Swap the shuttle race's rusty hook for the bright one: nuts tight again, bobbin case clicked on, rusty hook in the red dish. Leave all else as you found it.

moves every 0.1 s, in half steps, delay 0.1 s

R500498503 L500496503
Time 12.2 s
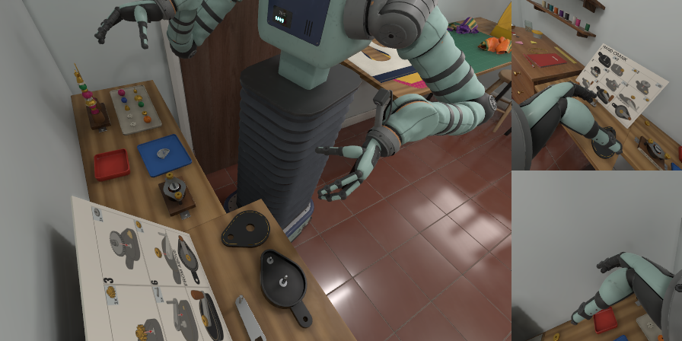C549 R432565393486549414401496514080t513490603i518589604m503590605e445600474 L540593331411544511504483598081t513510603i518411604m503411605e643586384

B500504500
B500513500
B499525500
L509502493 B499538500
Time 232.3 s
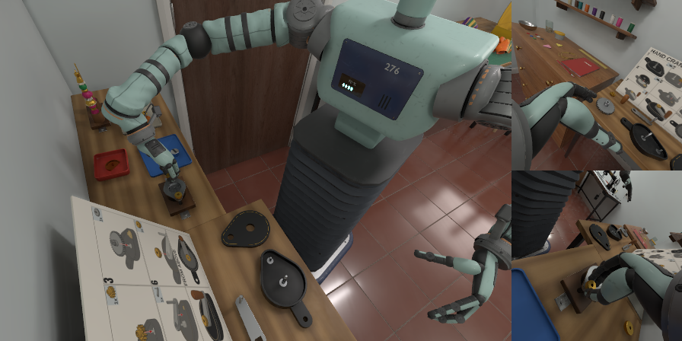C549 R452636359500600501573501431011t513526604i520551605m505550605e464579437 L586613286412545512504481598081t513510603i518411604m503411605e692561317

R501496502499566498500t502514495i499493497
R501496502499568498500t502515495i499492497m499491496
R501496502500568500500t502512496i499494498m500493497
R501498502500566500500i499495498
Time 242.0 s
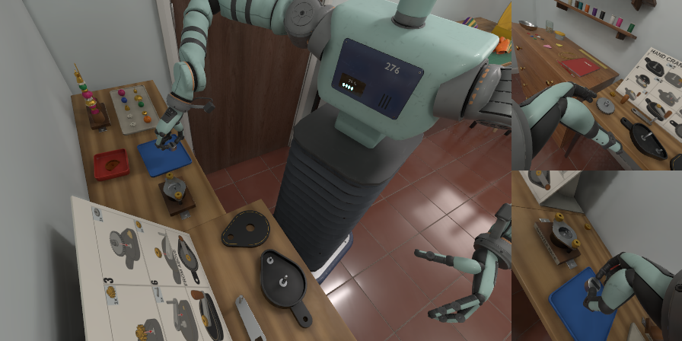C549 R450633381500600500430500429010t514523591i514556592m505537556e469563467 L586613286412545512504482598081t513510603i518411604m503411605e691561317

R523498410500522500500
R521496417500522500500t501512495i501489494m500500498
R519498431498520501500
R516502446498516501500
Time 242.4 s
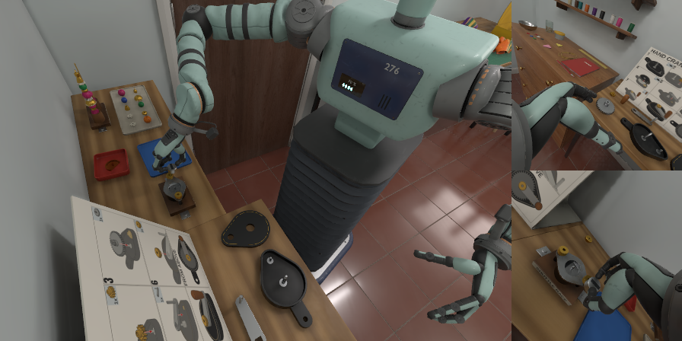C549 R454633360501600501419501442010t514524591i515556592m505538554e464574447 L586613286412545512504481598081t513510603i518411604m503411605e691561317

R509508470500512500500e499510457
R504512486500508500500e501508476
R500510497
R501506502
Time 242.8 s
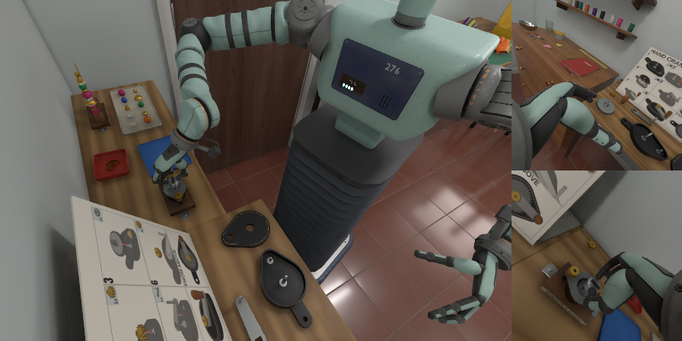C549 R456636352501600501413501450010t514523591i514556592m505538553e464579436 L586613286412545512504481598081t513510603i518411604m503411605e692561317

hold
hold
hold
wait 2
R498498504
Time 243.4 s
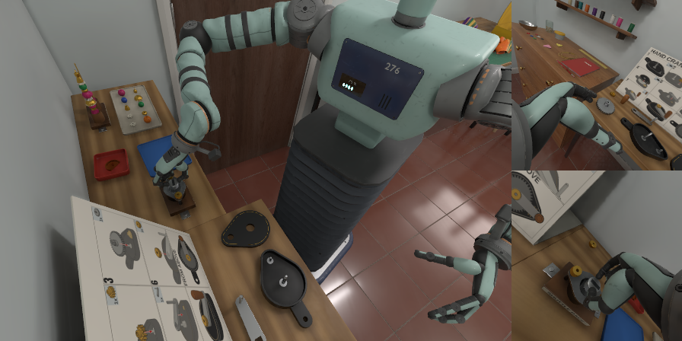C549 R456636352500600500413500450010t514523591i514556592m505538553e464579436 L586613286412545512504481598081t513510603i518411604m503411605e692561317

hold
R500496503
hold
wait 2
R503498500
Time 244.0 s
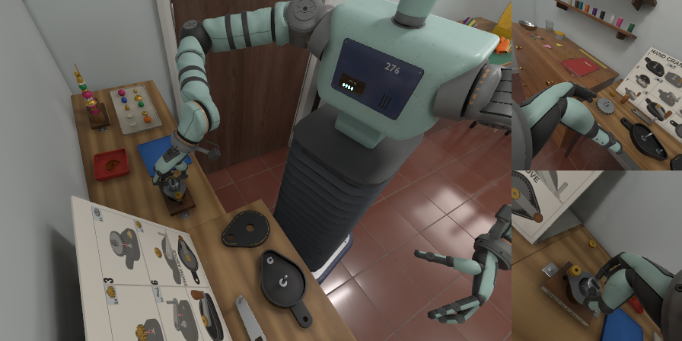C549 R456636352500600500413500450010t514523591i514556592m505538553e464579437 L586613286412545512504481598081t513510603i518411604m503411605e692561317

R503498498
R502498499
R501500502
R501502502
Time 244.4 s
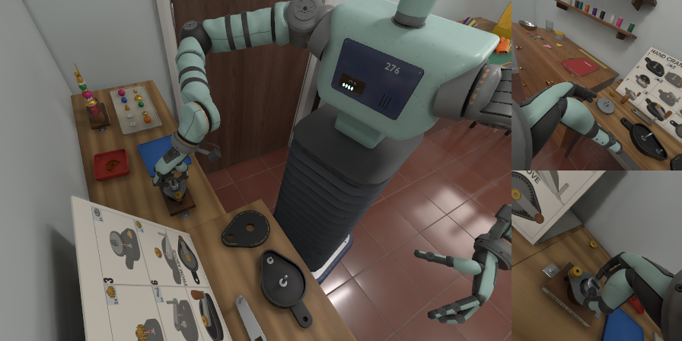C549 R456637351500600500413500450010t514523591i514556592m505538553e464579436 L586613286412545512504481598081t513510603i518411604m503411605e692561317

R501502502
R501502502
R501504502
R500504503
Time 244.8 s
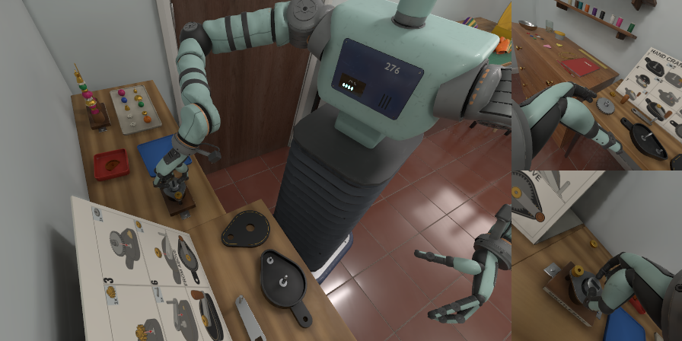C549 R456638351500600500413501450010t514523591i514556592m505538553e464580436 L586613286412545512504481598081t513510603i518411604m503411605e692561317

R500502503
hold
R501498502
hold
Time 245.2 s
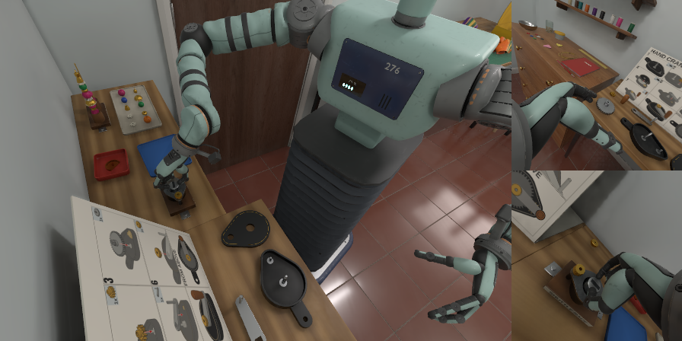C549 R456639351500600500413500450010t514523591i514556592m505538553e464580436 L586613286412545512504481598081t513510603i518411604m503411605e692561317

hold
Rt502514493i503487493
R501500502498502501500t503521489i504481489
R501502502t503522488i504480488
R501502502
R500502503t503522487
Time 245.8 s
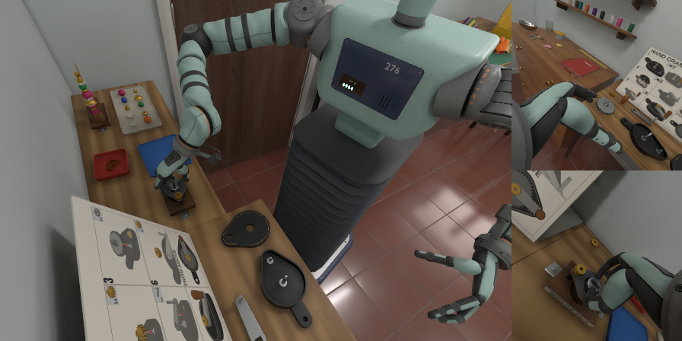C549 R456639351500600500413500451010t514523591i515555592m505538553e464581436 L586613286412545512504481598081t513510603i518411604m503411605e692561317

R501506502
R501508502
R501510502
R501512502
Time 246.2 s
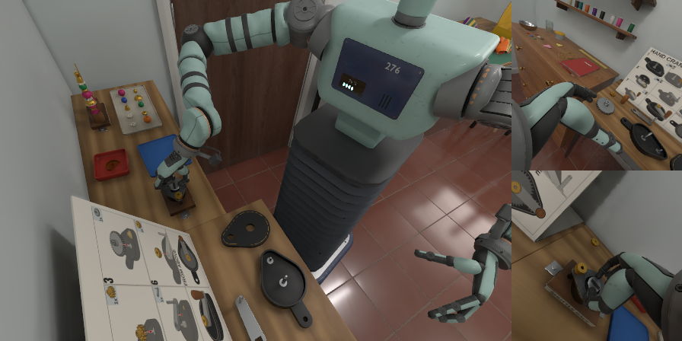C549 R456640351500600499413499451010t514524591i515556592m505538553e464581436 L586613286412545512504481598081t513510603i518411604m503411605e691561317

R500512500
R500512500
hold
hold
R499500498500500500500
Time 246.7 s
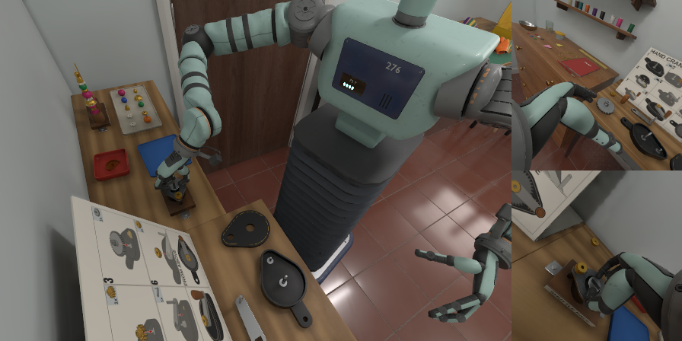C549 R456640351499600499413499451010t514523590i515556591m505538553e464582436 L586613286411545512504482598081t513510603i518411604m503411605e691561317

hold
R499500498
hold
R500498500
hold
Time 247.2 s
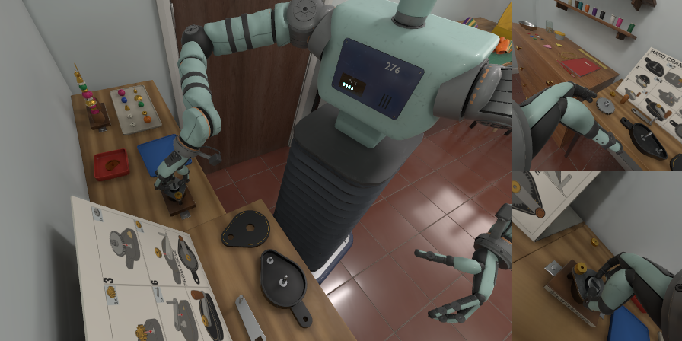C549 R456640351500600499413499451010t514523591i515555592m505538553e464582436 L586613286412545512504482598081t513510603i518411604m503411605e691561317

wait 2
Rt502516492i502485492
R500504500t501505498i501495498
R500510500502500499500t500499500i501500500
Rt500498500i500501500
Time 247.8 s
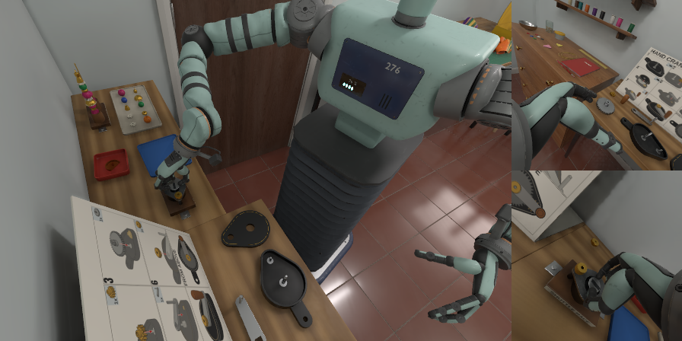C549 R456640351500600499413499451011t514523590i515555591m505538553e465582436 L586613286411545512504482598081t513510603i518411604m503411605e691561317

Rt500497500i500502500
Rt500497501i500503501
Rt499493501i499508501m500500502
Rt499489502i498513501m500500505
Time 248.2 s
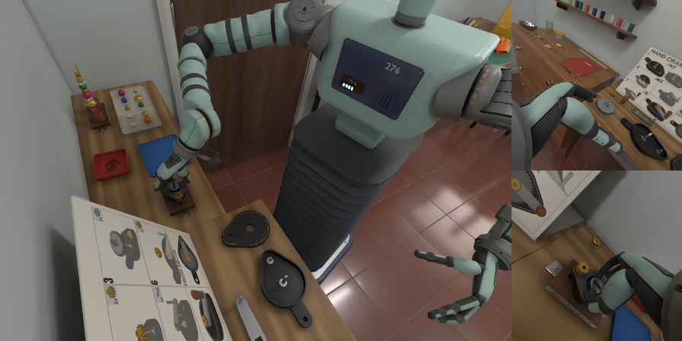C549 R456641351500600500413500451014t514521590i515556591m505538553e465582436 L586613286412545512504481598081t513510603i518411604m503411605e691561317

Rt499489501i498513500m500498506
R501504504t500491499i498511500m500499506
Rm500500505
R501504504t501498500i500501501
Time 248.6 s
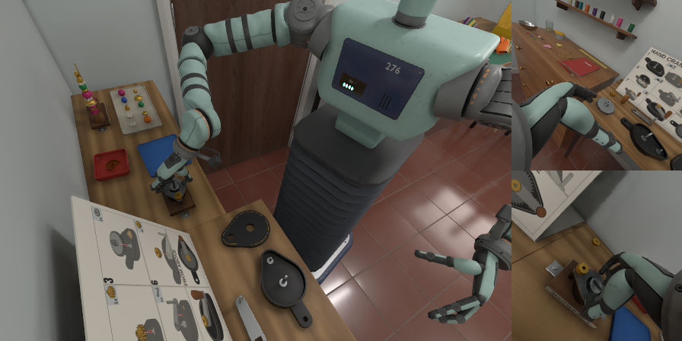C549 R456641351500600500413500451029t512512590i513571591m505536560e465582435 L586613286412545512504481598081t513510603i518411604m503411605e691561317

Rt501504500i501494500
R502500503t501511498i502487497m500500498
R501498504t502517496i503482494
R502488503t502516496i503481494m500500497
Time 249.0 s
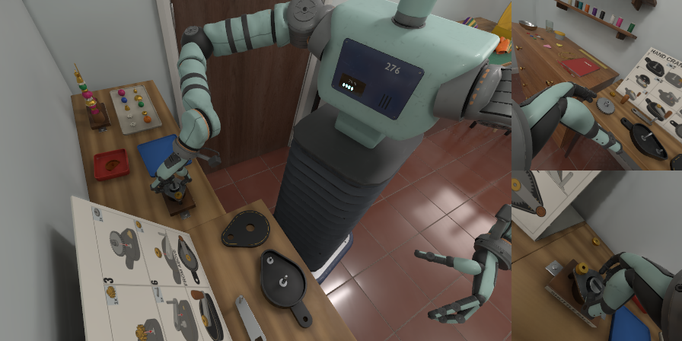C549 R456641351500600500413500451020t513520589i513568591m505537560e465582435 L585613286412545512504481598081t513510603i518411604m503411605e691561317

R507476505498498501500t501510498i502483495
R502462506493492508500t501503505i499498506m500499500
R499456508489486512500t499484514i497517516m500500502
R492448516484482515500t499472515i497526516
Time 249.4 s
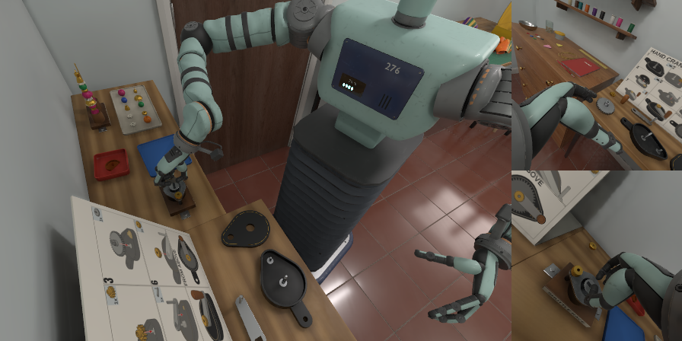C549 R456634352496600495416494446009t515525594i514557595m505536559e464579439 L586613286411545512504481598081t513510603i518411604m503411605e692561317

R488442527481478521500t498473510m500500503
R482442545478476520500t499483503i500513503m500500502
R476448560478476520500
R470456568478476520500
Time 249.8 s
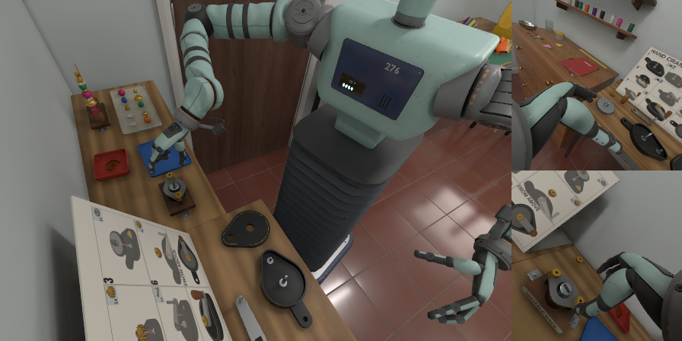C549 R452622360483596478429472435046t513499604i512580604m505536562e466571458 L586613286412545512504481598081t513510603i518411604m503411605e692561317

R468466569478476520500
R470474568479476522500
R472478561481476521500
R476480550482478517500
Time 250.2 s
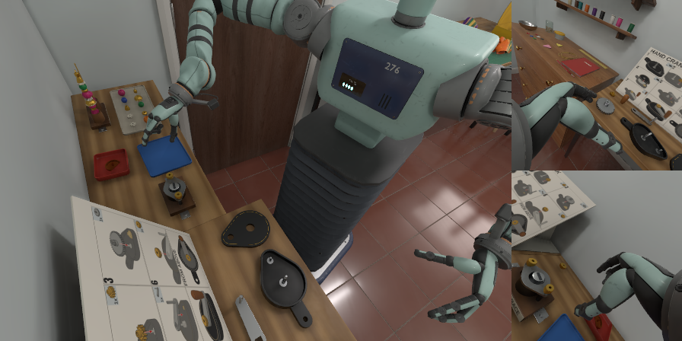C549 R445616372474589461445454430047t513498604i513580605m505536562e472563473 L586613286412545512504481598081t513510603i518411604m503411605e691561317

R483486539486482514500e525484534
R490490526489486512500e517492525
R494494515493492508500
R498496507495496504500
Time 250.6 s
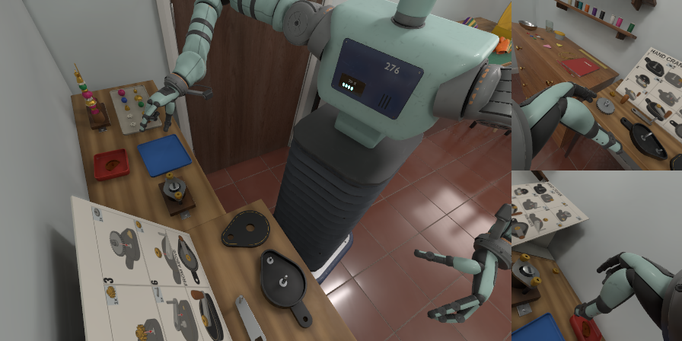C549 R442614380472582449460442429047t513498604i513580605m505536562e478558482 L586613286412545512504481598081t513510603i518411604m503411605e691561317

hold
hold
hold
hold
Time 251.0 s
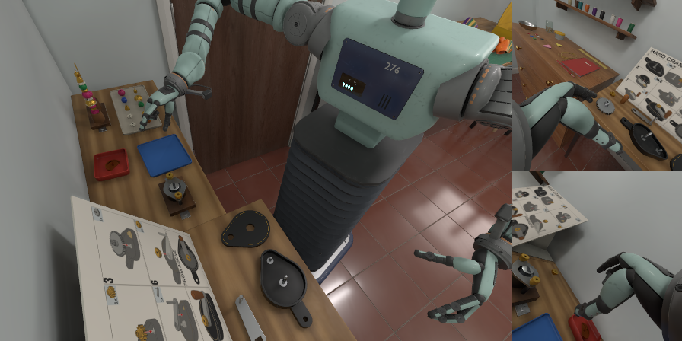C549 R442614380472581448461441429047t513498604i513580605m505536562e478559483 L586613286412545512504481598081t513510603i518411604m503411605e691561317

hold
R503496500
hold
hold
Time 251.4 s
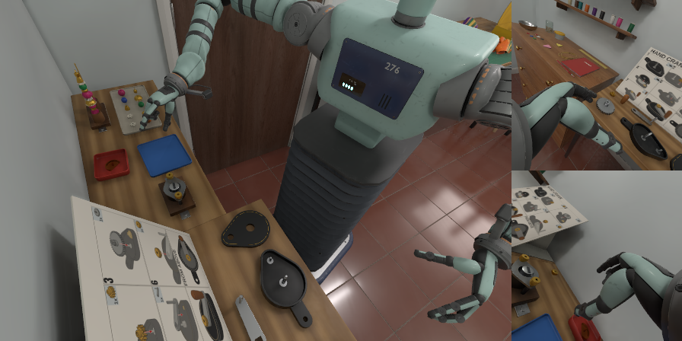C549 R442613380472581448461441430047t513498604i513580605m505536562e478559483 L586613286412545512504481598081t513510603i518411604m503411605e691561317

hold
hold
hold
hold
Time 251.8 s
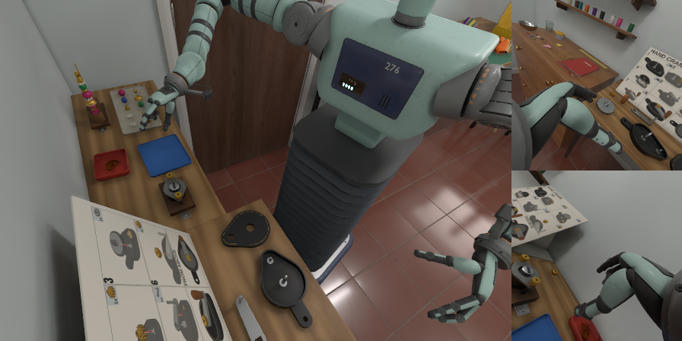C549 R442613380472581448461441430047t513498604i513580605m505536562e478559483 L586613286412545512504481598081t513510603i518411604m503411605e691561317

done
